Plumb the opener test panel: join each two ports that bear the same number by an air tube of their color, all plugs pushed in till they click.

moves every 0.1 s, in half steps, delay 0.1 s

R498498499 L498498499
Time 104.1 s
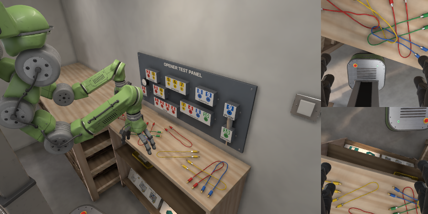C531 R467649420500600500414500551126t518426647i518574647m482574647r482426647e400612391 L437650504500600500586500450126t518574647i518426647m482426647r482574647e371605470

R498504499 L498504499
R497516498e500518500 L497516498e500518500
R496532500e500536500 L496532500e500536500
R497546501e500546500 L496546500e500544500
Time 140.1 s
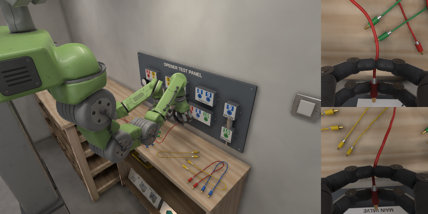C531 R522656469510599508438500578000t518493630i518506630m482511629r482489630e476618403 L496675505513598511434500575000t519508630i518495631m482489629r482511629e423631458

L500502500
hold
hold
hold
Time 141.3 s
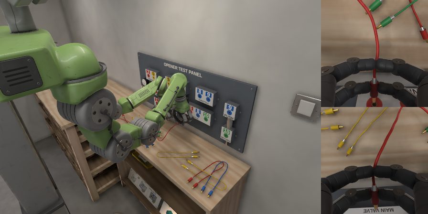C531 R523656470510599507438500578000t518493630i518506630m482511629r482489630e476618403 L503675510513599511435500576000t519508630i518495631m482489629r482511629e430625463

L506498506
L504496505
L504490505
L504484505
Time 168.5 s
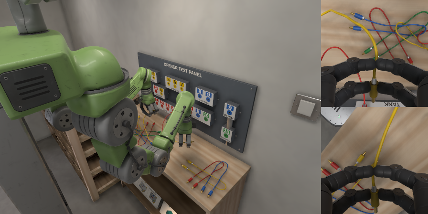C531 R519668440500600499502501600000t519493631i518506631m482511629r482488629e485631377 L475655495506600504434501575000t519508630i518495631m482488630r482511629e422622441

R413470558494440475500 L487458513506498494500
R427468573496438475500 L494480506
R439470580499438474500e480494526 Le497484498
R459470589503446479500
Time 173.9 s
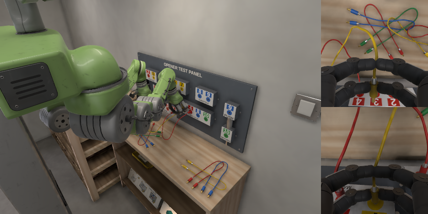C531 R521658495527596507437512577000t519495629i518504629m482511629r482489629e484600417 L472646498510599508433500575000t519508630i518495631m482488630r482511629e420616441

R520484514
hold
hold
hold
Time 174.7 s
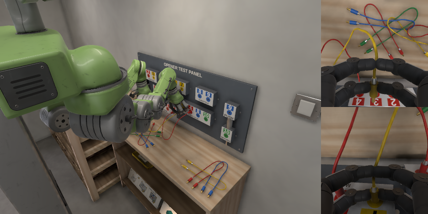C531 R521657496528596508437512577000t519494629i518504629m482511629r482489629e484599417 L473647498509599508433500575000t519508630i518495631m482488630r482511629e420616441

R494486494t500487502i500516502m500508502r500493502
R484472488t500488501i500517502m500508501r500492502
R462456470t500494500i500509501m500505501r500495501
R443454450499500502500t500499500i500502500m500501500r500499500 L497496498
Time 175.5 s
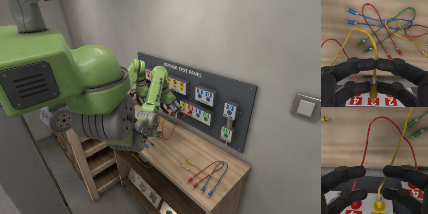C531 R508651481524597507436510576022t519482631i518519630m482518631r482482631e478614405 L471646500510599508433501575000t519508630i518495631m482488630r482511629e420615442

R480564400490498529500 L565432453
R485560412492498525500 L580434438
R489544436493500519500e502522469 L593440441e549438496
R493526461494500510500 L603450456
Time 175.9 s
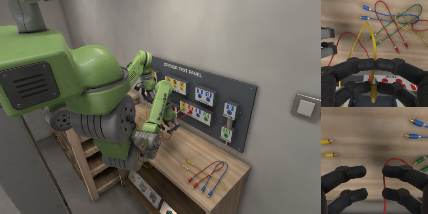C531 R503663463507600503434503575020t519482631i518518630m482518631r482482631e478626389 L481634494509599508433500575000t519508630i518495631m482488630r482511629e426606442

R495512481e501504494 L603468487e572454519
L594488514e571466530
L567500523e554480527
L538504522e532494521
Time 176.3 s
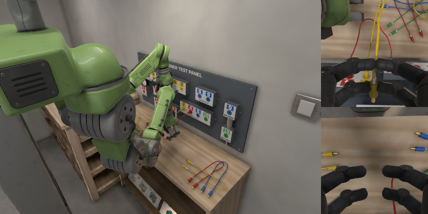C531 R501669455500600500434500575020t519482631i518518630m482518631r482482631e478628385 L505626488508599508433500575000t519508630i518495631m482488630r482511629e441594445

L513502513e514502511
Le504504505
hold
hold
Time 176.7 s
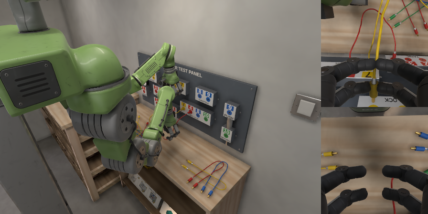C531 R501669455500600500434500575020t519482631i518518630m482518631r482482631e478629385 L511626492509599508433500575000t519508630i518495631m482488630r482511629e445593447

hold
hold
R500500500 L500500500
L498500499
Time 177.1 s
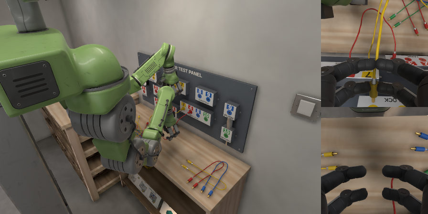C531 R501669455500600500434501575020t519482631i518518630m482518631r482482631e478629385 L510627492509599508433500575000t519508630i518495631m482488630r482511629e445594448

R498498499
hold
hold
hold
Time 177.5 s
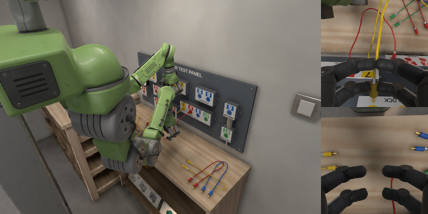C531 R501669456500600499434501575020t519482631i518518630m482518631r482482631e478628386 L510627492509599508433500575000t519508630i518495631m482488630r482511629e445594448

L512498507
L523498516
L522498518
L515498514
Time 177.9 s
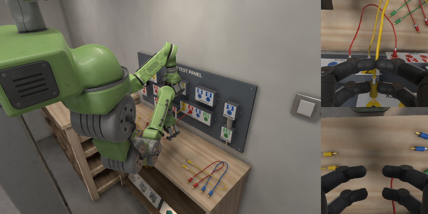C531 R501669456500600500434501575020t519482631i518518630m482518631r482482631e478628386 L514627494509599508433500575000t519508630i518495631m482488630r482511629e447593449

L512496512
L509496508
L506496506
L509496508
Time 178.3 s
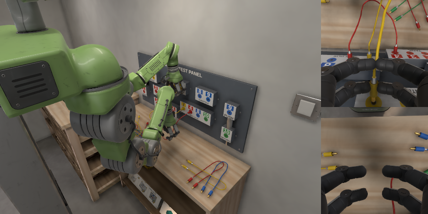C531 R501668455501600500434501575020t519482631i518518630m482518631r482482631e478628386 L516627496509599508433500575000t519508630i518495631m482488630r482511629e450592451

L511494509
L510492511
L506490506
L502486504
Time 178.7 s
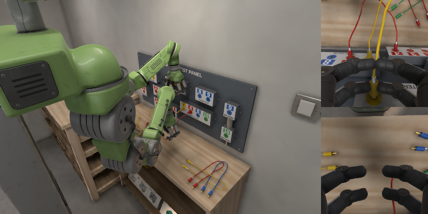C531 R501669456500600499434501575020t519482631i518518630m482518631r482482631e479628386 L517626498509599508433500575000t519508630i518495631m482488629r482511629e451590452

L503488502
Lr500486492
L503496502
L503500502
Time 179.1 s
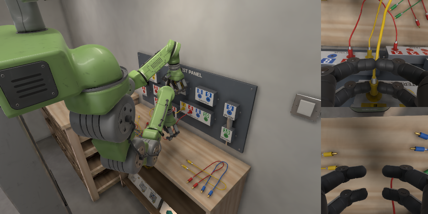C531 R501669456500600500434501575020t519482631i518518630m482518631r482482631e478628386 L517625498509599508433500575000t519507630i518495631m482488630r482511630e452589453

hold
hold
L502498504
Li500516489
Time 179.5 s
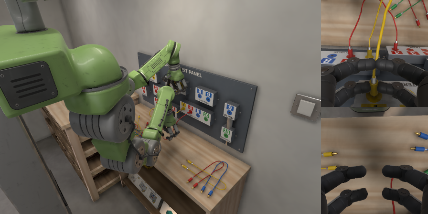C531 R501669456500600500434501575020t519482631i518518630m482518631r482482631e478628386 L518625498509599508433500575000t519507630i518495631m482488630r482511630e452590453

hold
Lt499488492i500519486m500518489r500483489
L501500503499504502500t499481485i500528475m500527479r500473479
L501500503499506502500t499477480i500533467m500532471r500468471
L501500503499504502500t500477480i500533466m500532471
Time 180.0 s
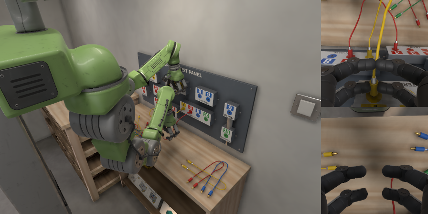C531 R501669456500600500434501575020t519482631i518518630m482518631r482482631e479628386 L517625498509599507434500575000t518507630i518495631m482489630r482511630e452590453

L502498504i500533467
L506496506t501478482i500532468
L509494508
L512492512
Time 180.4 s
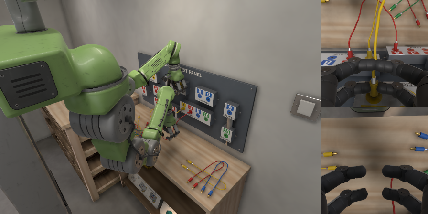C531 R501669456500600500434501575020t519482631i518518630m482518631r482482631e478628386 L517626498509599506436501576000t518506629i518496630m482489629r482511629e452589454

L515492514
L513492513t500478481r500468471
L513490513m500532472
hold
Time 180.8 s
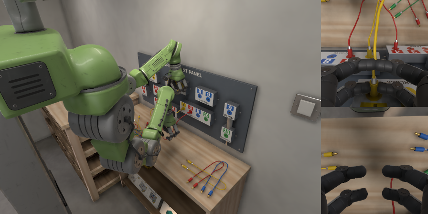C531 R501668455501600500434501575020t519482631i518518630m482518631r482482631e479628386 L518625499508599506435501576000t518506629i518496630m482489629r482511629e454588455

hold
Li500533467
hold
hold
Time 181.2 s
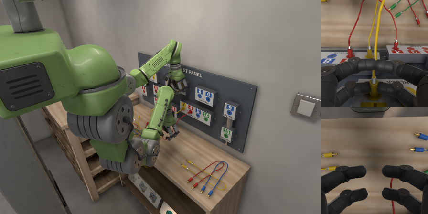C531 R501668455501600500434501575020t519482631i518518630m482518631r482482631e479628386 L518625499508599506435501576000t518506630i518496630m482489629r482511629e454588455

hold
R504504500t500499500i500501500m500501500r500499500 L512492512
R505512496500492500500t500497500i500502500m500502500r500498500 L506496506t501480483i500529472m500529476r500471476
R506524490500482500500 L498498499t501493493i500513488m500516490r500484490
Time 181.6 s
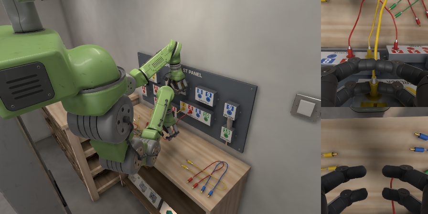C531 R501668455501600500434501575020t519482631i518518630m482518631r482482631e479628386 L518625499508599506436501576000t518506630i518496630m482489629r482511629e454588455

R506542478499464502500 L498500496t501507499i500493498m500499499r500502499
R505558464499446502500 L498498496t500512501i500486500m500493501r500507501
R504564458502438501500 L496488495t500511501i500485500m500492502r500508502
R503562460503440499500 L490474489i500487502m500492502r500508502
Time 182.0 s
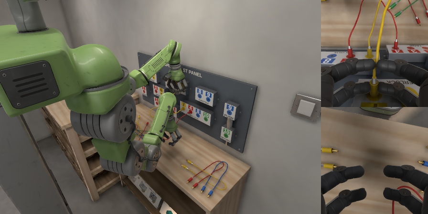C531 R502677451500600499417500555025t519479631i518520630m482520631r482480631e478632381 L518625499509599507436500577005t518512629i518491629m482487629r482513629e453589454

R501546470501456498500 L470454473t500502500i500496501m500497501r500503501
R500526481500474500500e497508489 L448450458e462474470
R499510490e500504496 L424486460t500499500i500502500m500501500r500499500e438496463
Re501502498 L404528469
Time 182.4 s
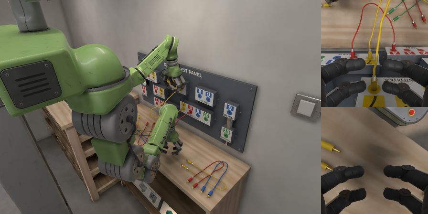C531 R503688445500600500403500525025t519479631i518520630m482520631r482480631e476636373 L513618494509599507436500576022t518519630i518480631m482481631r482519631e448585450

R498500499e501502503 L399556482m500501500e424560467
Re501498503 L402566489499498502500e431574471
Re501496503 L406572491498488503500e437576472
Re501494503 L406572491497476505500e438568471
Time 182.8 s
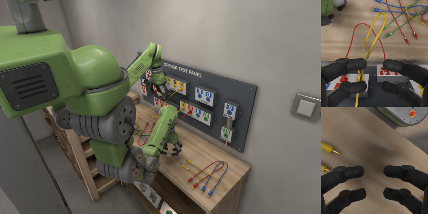C531 R503688444500600500403500524025t519479631i518520630m482520631r482480631e476636373 L492627490510599507435501576021t518518630i518481631m482482631r482518631e431597442

Re502494501 L408572490497458505500e442558468
L411572489495442504500e445550467
L414574489492434505500
Re501500503 L416574492492430505500e456542469
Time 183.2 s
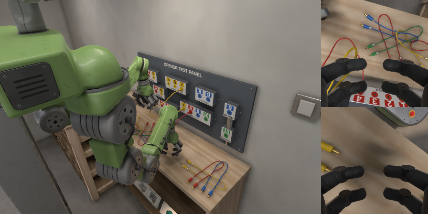C531 R503688445500600500403500524025t519479631i518520630m482520631r482480631e476636373 L475640488506600507419501559021t518518630i518482631m482482631r482518631e417610435

Re501494503 L419572496495430504500e457540470
Re500494500 L419572496495432501500e460544469
L423568496495432501500
L434558498495436501500
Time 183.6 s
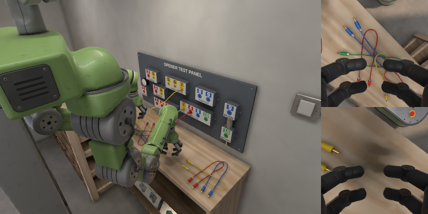C531 R503688445500600500403500524025t519479631i518520630m482520631r482480631e476635373 L455659487501600504400501505021t518518630i518482631m482482631r482518631e408620428

L453542500496450500500
L472524500497468501500
L487512499499484502500
L497502498
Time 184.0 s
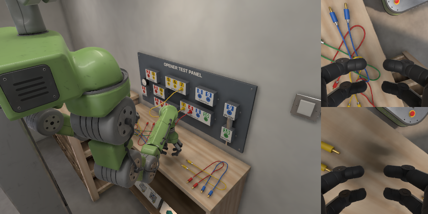C531 R503688445500600500403500524025t519479631i518520630m482520631r482480631e476635373 L444668487500600500406500467021t518518630i518482631m482482631r482518631e404626424

hold
hold
hold
hold
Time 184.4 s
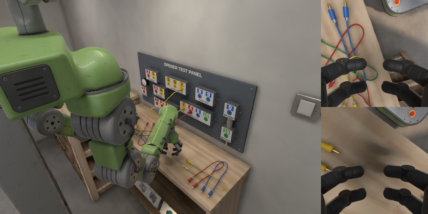C531 R503688445500600500403500524025t519479631i518520630m482520631r482480631e476635373 L443669487500600500406500465021t518518630i518482631m482482631r482518631e404627424

L499498497
R499498497
hold
L499498497
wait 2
B500502500
B500508500
B500517500
R495498501 B500527500
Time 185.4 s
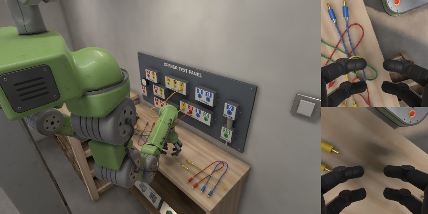C531 R502688445500600500403500524025t519479631i518520630m482520631r482480631e475635374 L443669488500600500406500465021t518518630i518482631m482482631r482518631e403627425

B500536500
B501543499
B501550499
B500555500
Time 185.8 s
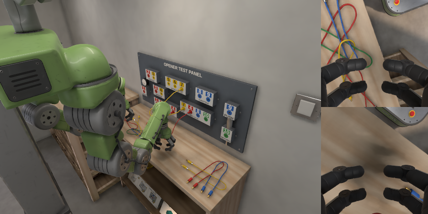C531 R493688456500600500403500524025t519479631i518520630m482520631r482480631e466635385 L433669499500600500406500466021t518518630i518482631m482482631r482518631e393627436

B500558500
B501559500
B501560500
B500559500
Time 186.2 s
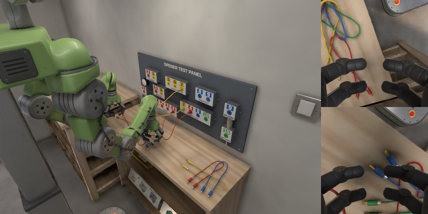C531 R476688475500600500403500524025t519479631i518520630m482520631r482480631e449635404 L417669518500600500406500466021t518518630i518482631m482482631r482518631e377627455

B500557499
B501554499
B501548500
B500541500
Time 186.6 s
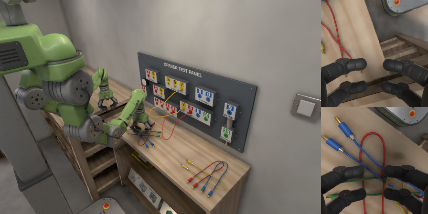C531 R460688494500600500403500524025t519479631i518520630m482520631r482480631e433635423 L401669537500600500406500466021t518518630i518482631m482482631r482518631e361627474

B500534500
B500526500
B500517500
hold
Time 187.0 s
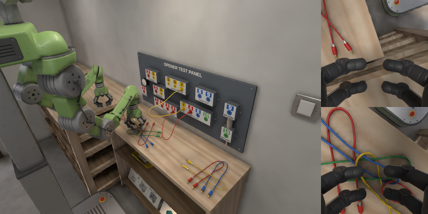C531 R450688506500600500403500524025t519479631i518520630m482520631r482480631e423635434 L391669549500600500406500466021t518518630i518482631m482482631r482518631e351627486

hold
hold
hold
hold
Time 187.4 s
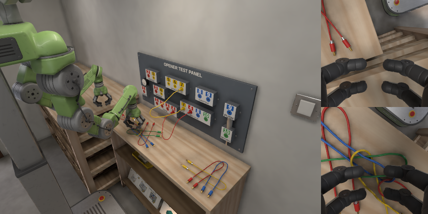C531 R449688507500600500403500524025t519479631i518520630m482520631r482480631e422635435 L390669550500600500406500466021t518518630i518482631m482482631r482518631e350627487

hold
hold
R507496504 Lt500502500i500498500m500498500r500502500
R518494513 L499498497
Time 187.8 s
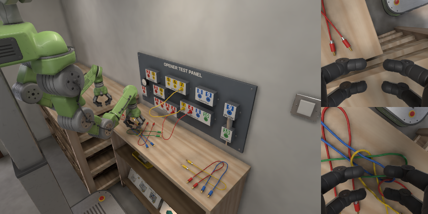C531 R449688507500600500403500524025t519479631i518520630m482520631r482480631e422635436 L390669550500600500406500466021t518518630i518482631m482482631r482518631e350627487

R535490528 L498498499m500498500
R547488539 L497500501
R551490547
R550498546500498500500
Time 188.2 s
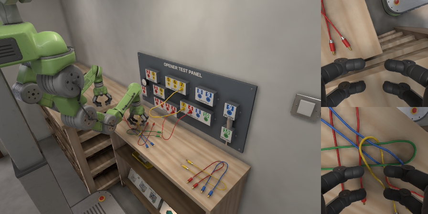C531 R456686513500600500403500524025t519479631i518520630m482520631r482480631e426632443 L389669550500600500406500466024t518520631i518480631m482480631r482520631e350627487

R535506532
R515510514
R504508500
hold
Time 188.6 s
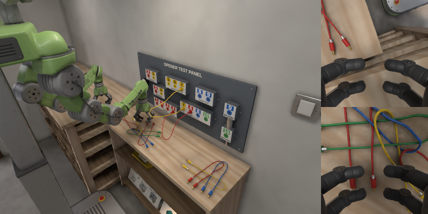C531 R463688521499600499403500523025t519479631i518520630m482520631r482480631e431627451 L389669551500600500406500466024t518520631i518480631m482480631r482520631e350627487

hold
L499498497
R500500500t500502500
R501504503t500504498i500496498m500496498r500504498
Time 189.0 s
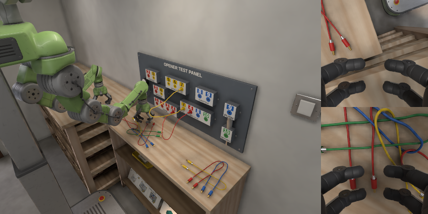C531 R463688520500600500403500523025t519479631i518520630m482520631r482480631e431628451 L389669550500600500406500466024t518520631i518480631m482480631r482520631e350627487

R500510504501498498500t500502500i500498500m500498500r500502500
R499524509501496498500t500503499i500495498m500495498r500505498
R500536512500496500500t500506498i500491496m500490496r500509496
R501540510t500499501i500501501m500501501r500499501
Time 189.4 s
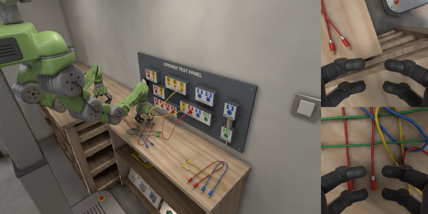C531 R464692522500600500402500522018t519483630i518517629m482517629r482483629e431627452 L389669550500600500406500466024t518520631i518480631m482480631r482520631e350627487

R500540507
R498532503
R497518501
R497510498
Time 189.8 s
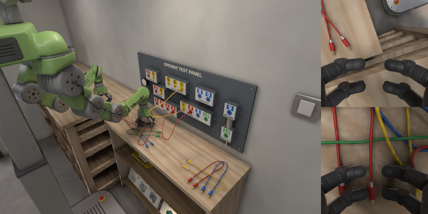C531 R464700524500600499402500521020t519481631i518518630m482518631r482482631e432626455 L389669551500600500406500466024t518520631i518480631m482480631r482520631e350627487

R494506499
R491504499
R491502499
R494500499
